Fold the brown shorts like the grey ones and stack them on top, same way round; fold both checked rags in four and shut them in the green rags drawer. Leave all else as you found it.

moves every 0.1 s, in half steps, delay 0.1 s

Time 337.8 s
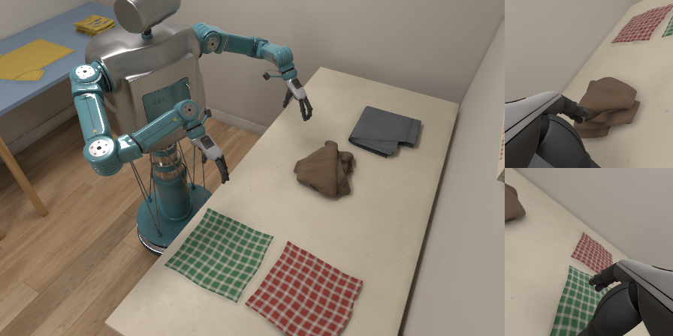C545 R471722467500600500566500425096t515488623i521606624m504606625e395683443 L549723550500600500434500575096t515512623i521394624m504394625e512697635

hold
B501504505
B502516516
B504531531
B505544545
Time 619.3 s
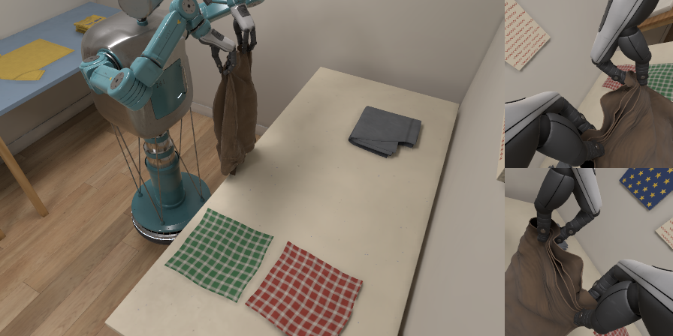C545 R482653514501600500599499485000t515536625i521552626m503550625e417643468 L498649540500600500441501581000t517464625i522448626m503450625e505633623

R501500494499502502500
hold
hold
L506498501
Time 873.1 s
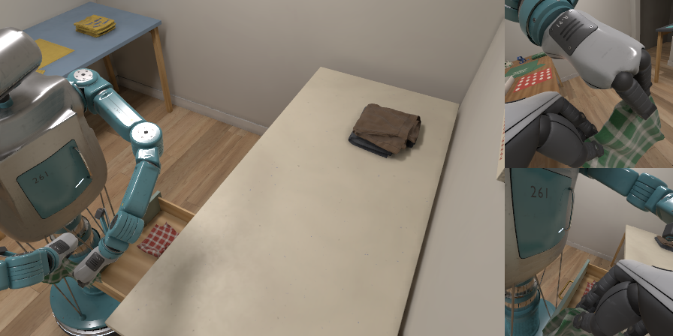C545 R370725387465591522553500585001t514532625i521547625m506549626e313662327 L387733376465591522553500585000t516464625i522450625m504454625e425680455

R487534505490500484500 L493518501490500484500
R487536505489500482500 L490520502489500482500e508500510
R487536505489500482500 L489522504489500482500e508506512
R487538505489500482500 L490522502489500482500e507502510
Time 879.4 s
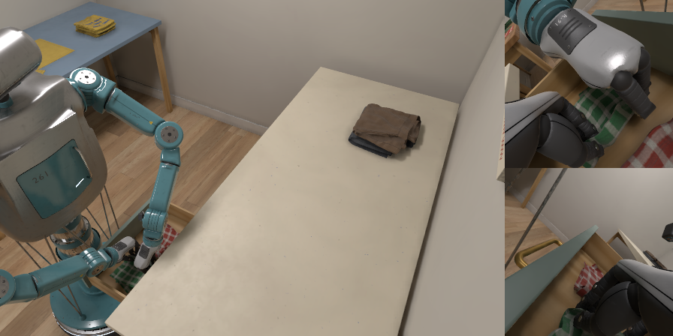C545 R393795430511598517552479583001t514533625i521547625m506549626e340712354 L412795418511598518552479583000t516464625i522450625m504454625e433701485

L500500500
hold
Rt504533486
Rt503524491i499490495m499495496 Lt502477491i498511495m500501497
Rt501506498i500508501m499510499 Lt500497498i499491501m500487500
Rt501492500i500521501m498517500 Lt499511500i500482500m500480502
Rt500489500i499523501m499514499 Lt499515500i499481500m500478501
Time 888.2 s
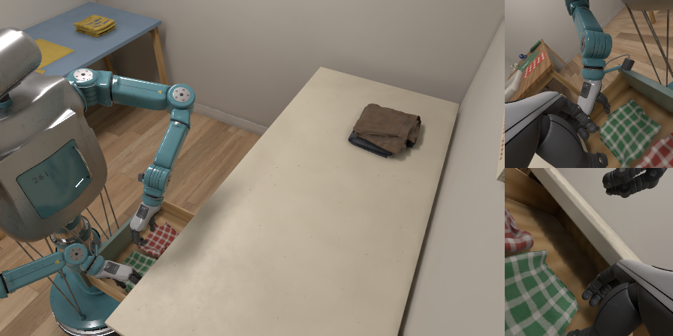C545 R400793398520598492596479479046t514511624i521572625m504572625e311730365 L414756425504600506553493584032t515477624i521430625m504429625e444680506

R503516499504500515500
R504514500504500515500
R504512500504500515500
R503508499503500512500
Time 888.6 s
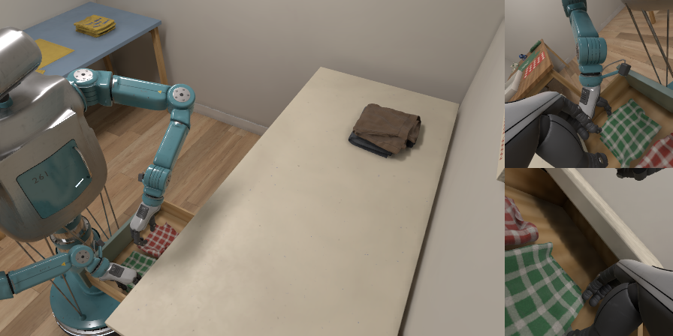C545 R401796398509599495597490479046t514511624i521572625m504572625e315729365 L415756425504600506553493584032t515477624i521430625m504429625e444680506

R501506498500500509500
R500504500500500504500
hold
hold
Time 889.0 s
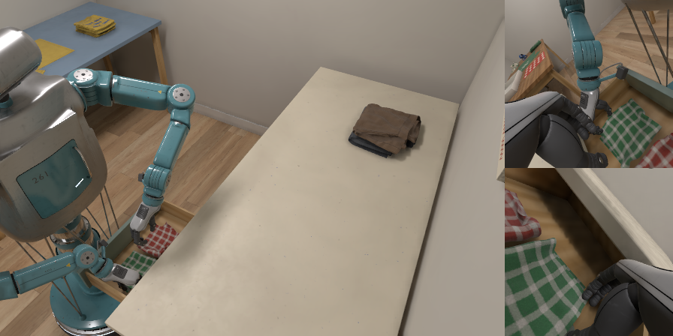C545 R401797397504600495598496479046t514511624i521572625m504572625e317729365 L414756425504600506553493584032t515477624i521430625m504429625e444680506

R499504502
R498506504
R497506503
hold
hold
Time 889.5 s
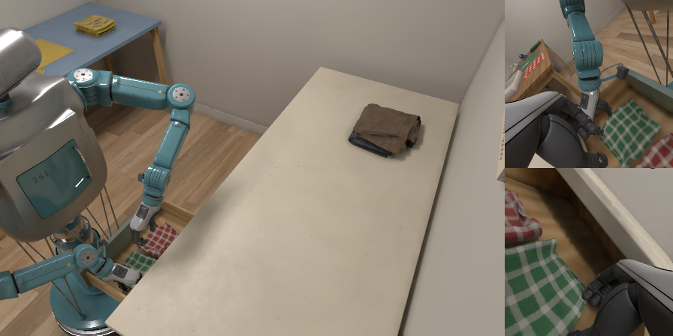C545 R401797398503600495598496479046t513512624i521572625m504572625e317729365 L414756425504600506553493584032t515477624i521430625m504429625e444680506

Rt503512500
Rt503516501
Rt503517501
Rt503514500
hold
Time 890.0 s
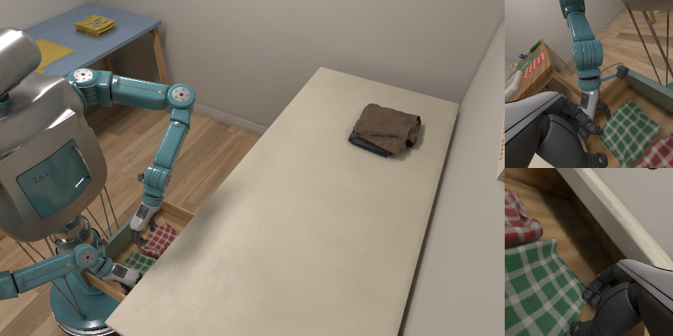C545 R400797398503600496598496479031t515526625i521572625m504572625e317729365 L414755425504600506553493584032t515477624i521430625m504429625e444680506

hold
hold
Rt501502500
hold
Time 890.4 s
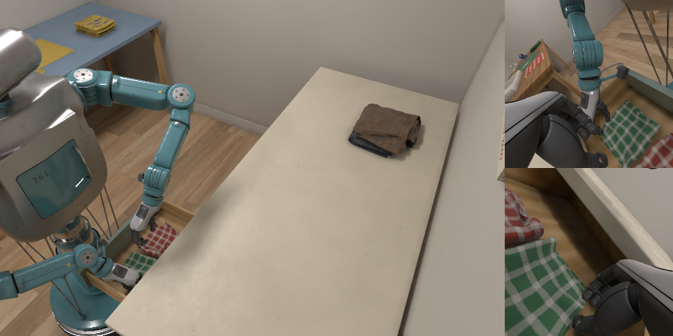C545 R400797398504600496598496479026t516531624i521572625m504572625e317729365 L414755425504600506553493584032t515477624i521430625m504429625e444680506

hold
Rt503517496
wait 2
Rt501506499
hold
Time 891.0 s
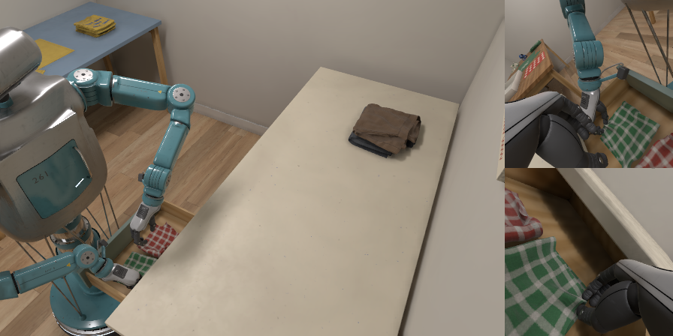C545 R400798398504600495598495479010t518547621i521572625m504572625e317729365 L414756425504600506553493584032t515477624i521430625m504429625e444680506

hold
hold
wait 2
R496494500500500496500
R492482498498500490500
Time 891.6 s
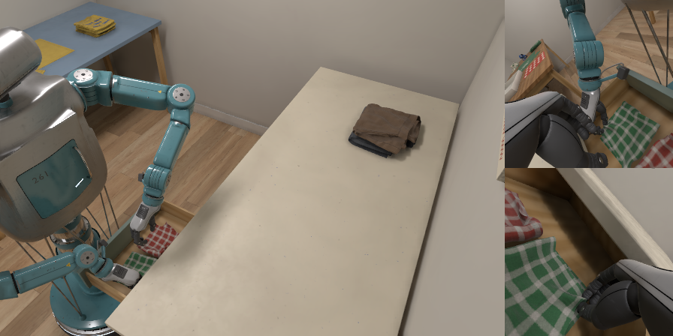C545 R400798398504600495598495479009t519548621i521572625m504572625e316729365 L415756425504600506553493584032t515477624i521430625m504429625e444680506

R485470500496500480500e467498489
R479460502494500475500
R477456507498502481500
R479456508501502489500
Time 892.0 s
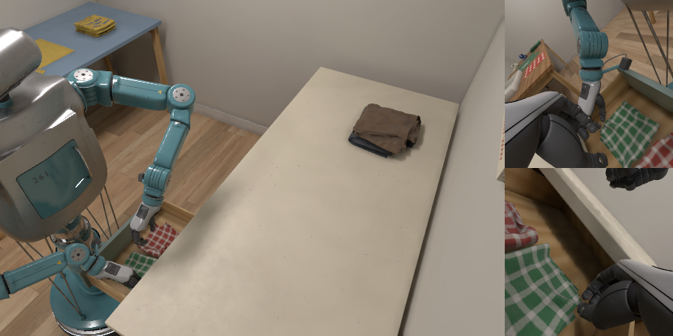C545 R397790398518598493596481479009t519548621i521572625m504572625e308729363 L414756425504600506553493584032t515477624i521430625m504429625e444680506

R481458509503504493500
R482458511503504495500
R484458517502504496500
R486458520501504498500
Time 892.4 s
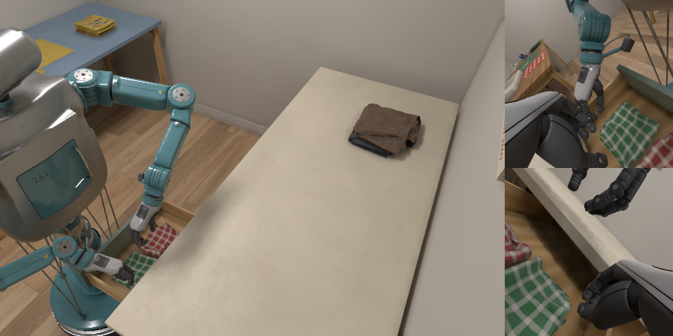C545 R394782400523597494594476477009t519548621i521572625m504572625e304728362 L415755425504600506553493584032t515477624i521430625m504429625e444680506

R487458523500504500500e501502503
R489458524500504500500
R490458522500504500500
R490460522500504500500
